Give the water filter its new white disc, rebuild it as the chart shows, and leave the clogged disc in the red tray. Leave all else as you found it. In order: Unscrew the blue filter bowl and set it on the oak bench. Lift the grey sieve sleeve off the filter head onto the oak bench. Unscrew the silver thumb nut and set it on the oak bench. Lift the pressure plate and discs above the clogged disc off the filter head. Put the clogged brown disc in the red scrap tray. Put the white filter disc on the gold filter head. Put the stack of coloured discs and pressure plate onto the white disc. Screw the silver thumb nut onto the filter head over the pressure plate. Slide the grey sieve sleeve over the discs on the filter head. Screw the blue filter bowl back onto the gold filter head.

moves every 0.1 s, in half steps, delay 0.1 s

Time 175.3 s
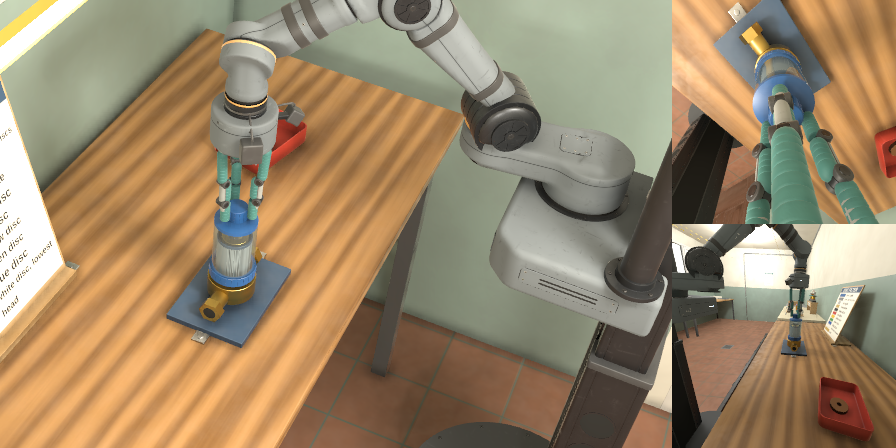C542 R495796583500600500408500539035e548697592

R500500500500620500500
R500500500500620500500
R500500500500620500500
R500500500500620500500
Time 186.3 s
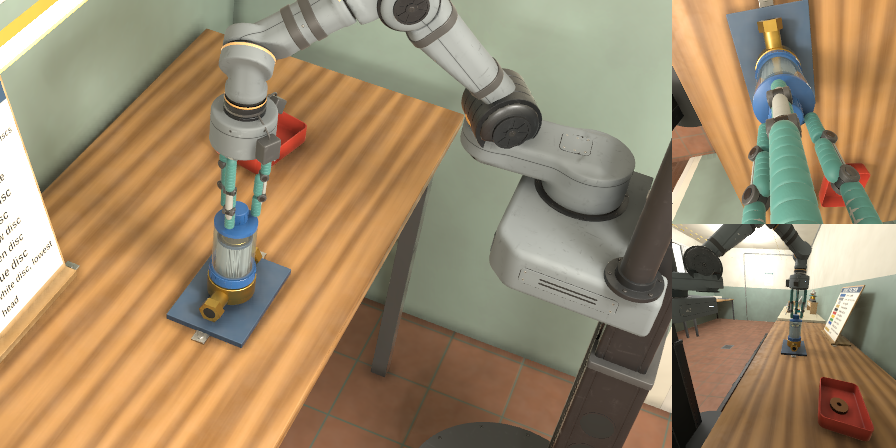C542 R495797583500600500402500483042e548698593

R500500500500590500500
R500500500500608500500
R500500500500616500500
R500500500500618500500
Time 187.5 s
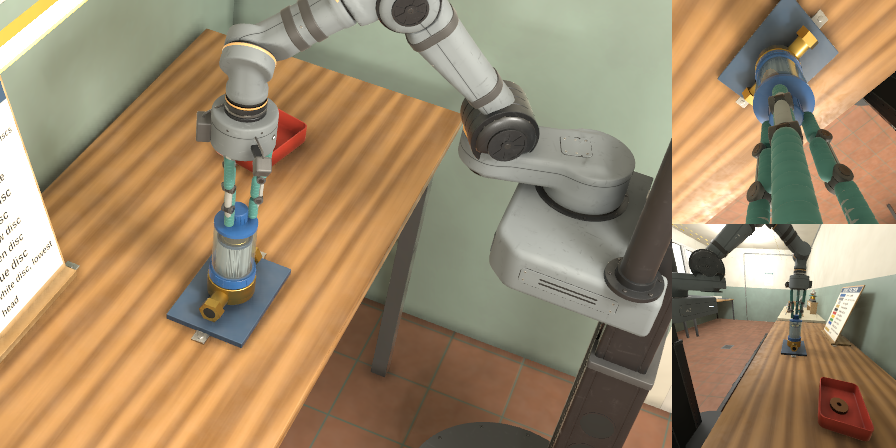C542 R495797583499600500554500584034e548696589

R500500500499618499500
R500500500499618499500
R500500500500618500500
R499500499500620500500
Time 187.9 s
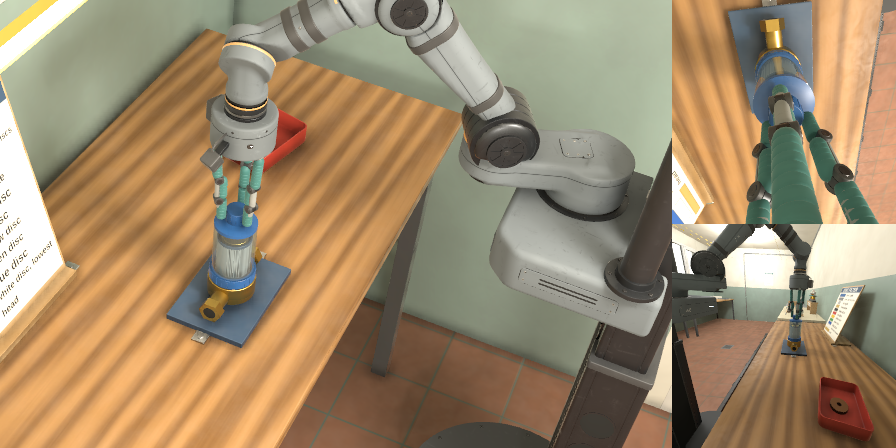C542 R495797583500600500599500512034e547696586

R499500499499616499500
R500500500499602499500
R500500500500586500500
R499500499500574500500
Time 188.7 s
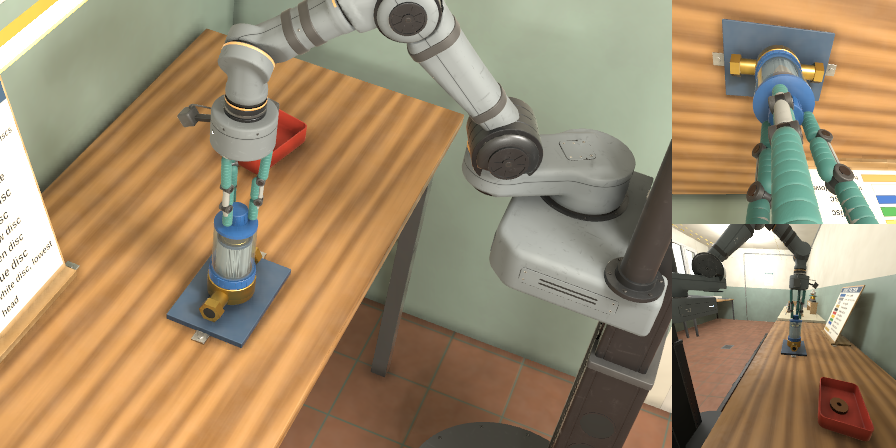C542 R495798583500600500543500410034e548696583

hold
hold
R499500499500504500522
hold
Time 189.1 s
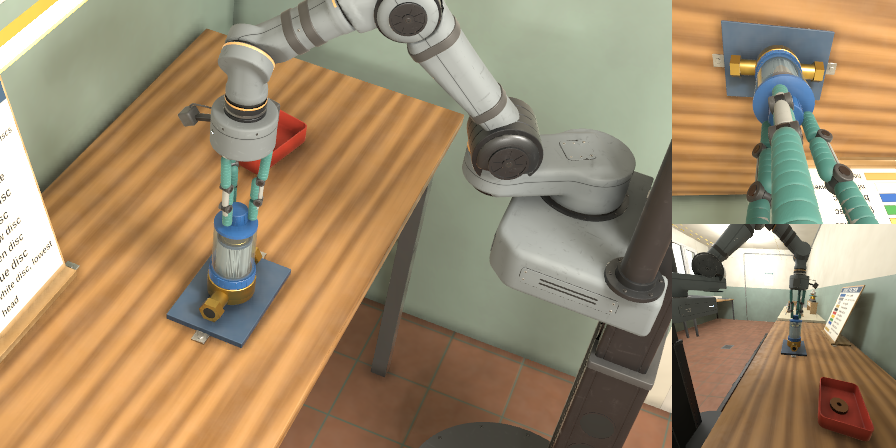C542 R495798583500600500542500409034e548696583

hold
hold
hold
hold
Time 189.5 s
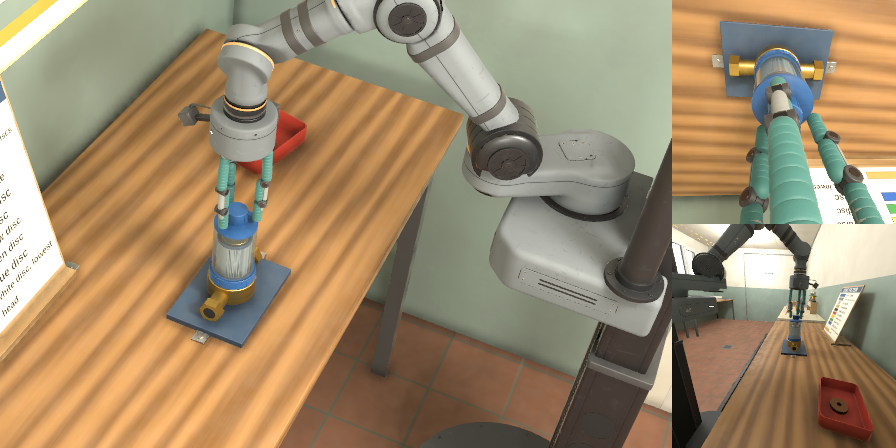C542 R495798583500600500541500409055e548696583

hold
hold
R500476500500500500540
R503450500500500500540
R512430495500500500540
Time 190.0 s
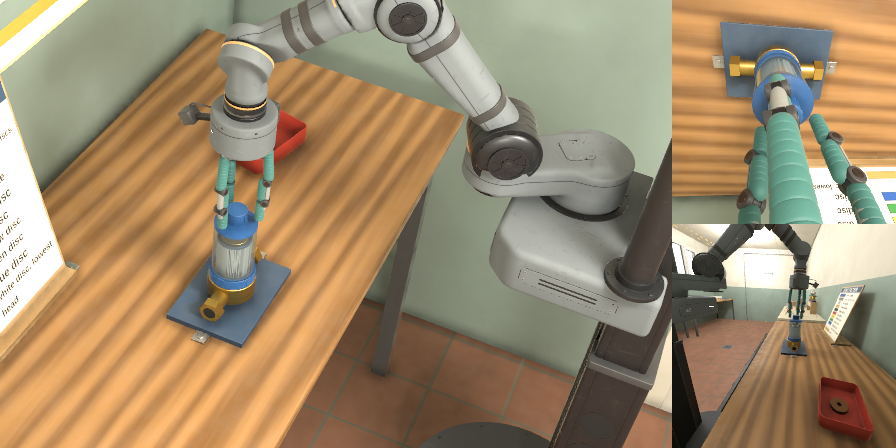C542 R495796583500600500540500409056e548695583

R529426489499500499540
R550436481500500500540
R565450473501500499540
R564468474501500499540
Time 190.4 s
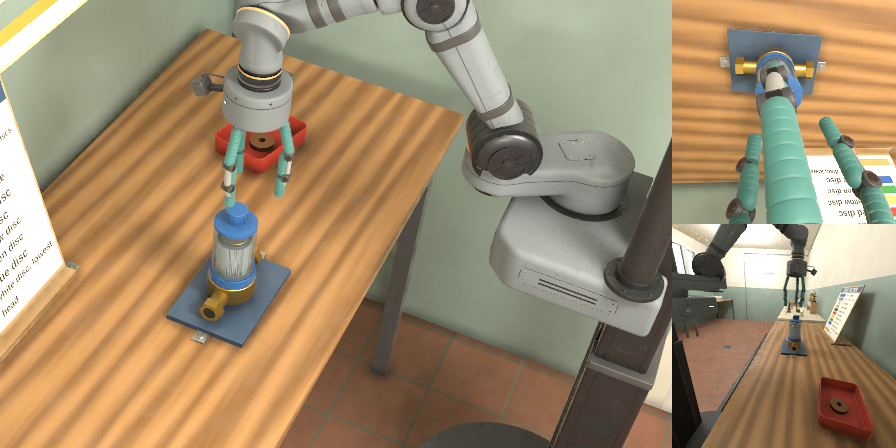C542 R503780580499600500541500409089e562687581

R547484481500500497535
R525496490
hold
hold
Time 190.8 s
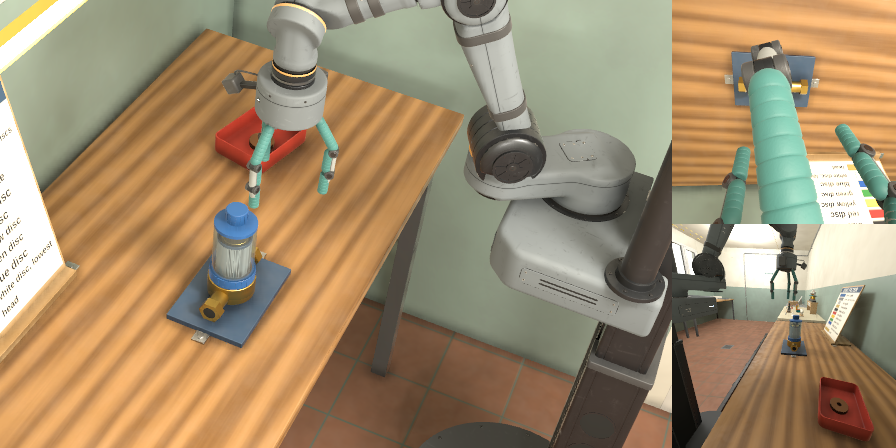C542 R511776577499600500541500409120e568684579

hold
hold
hold
hold
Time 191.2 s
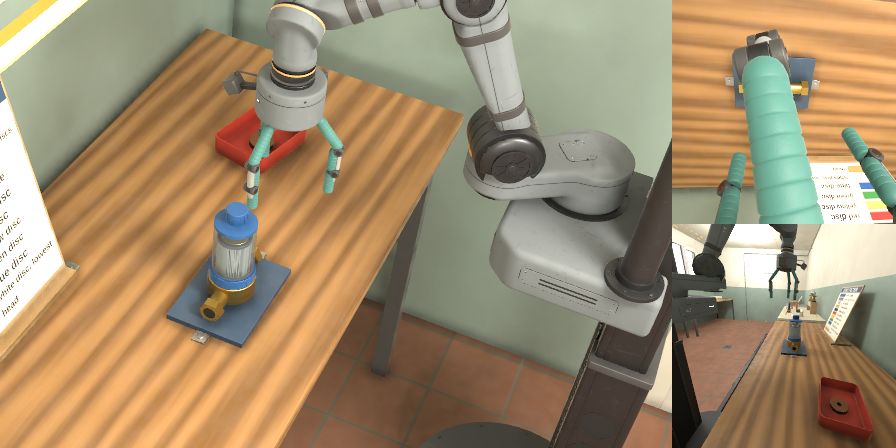C542 R511776577500600500541500409128e567684579

hold
hold
hold
hold
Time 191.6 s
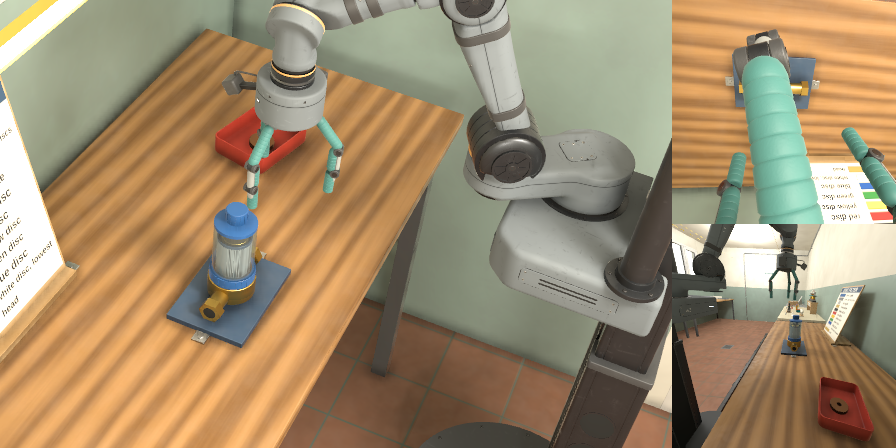C542 R511776577500600500541500409128e567684579

hold
hold
hold
hold
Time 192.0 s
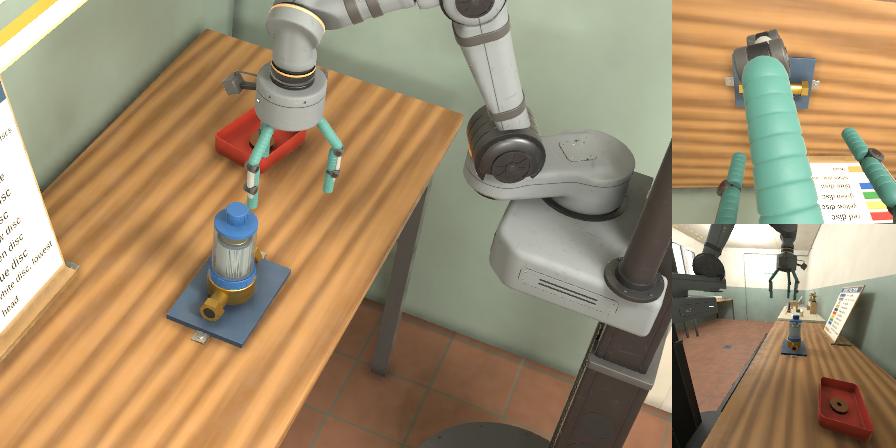C542 R511776577500600500541500409128e567684579

done
